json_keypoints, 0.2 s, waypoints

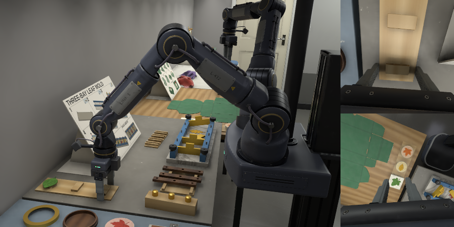R 203 -642 313, 0 0 -100, -42 91 0, 36. L 536 284 14, 0 0 -100, 1 -100 0, 80. Base. Camera 187 1147 570, 16 -94 -31, -98 -18 3
{"right": {"points": [203.4, -641.9, 432.8, 215.0, -667.3, 312.8, 191.5, -616.5, 312.8]}, "left": {"points": [535.7, 284.0, 133.6, 536.7, 233.9, 13.7, 535.5, 333.8, 13.6]}, "base": [0.0, 0.0, 0.000]}

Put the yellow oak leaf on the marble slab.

{"right": {"points": [203.6, -641.6, 432.9, 215.1, -667.1, 312.9, 191.6, -616.3, 313.0]}, "left": {"points": [535.6, 284.4, 133.3, 536.2, 237.6, 13.3, 535.1, 331.2, 13.3]}, "base": [0.0, 0.1, 0.000]}
